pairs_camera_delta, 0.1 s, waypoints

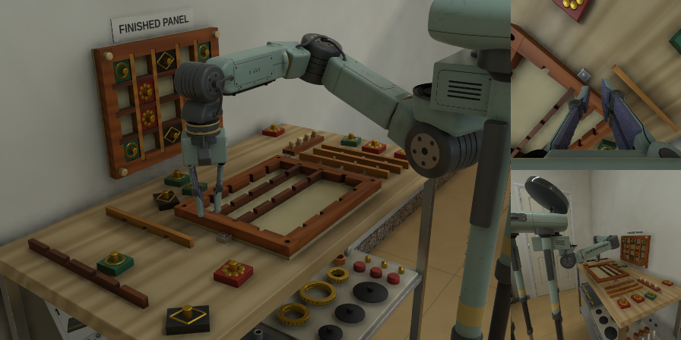R -92 66 1087, 4 92 38, -100 6 -6, 20. Base. Camera 548, -3 -93 -38

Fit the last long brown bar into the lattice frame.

position x=-35 y=+14 z=-33 rotation rx=-0.9 ry=-8.9 rz=-3.2 | base forward=+0 left=+0 turn_left=+0.0
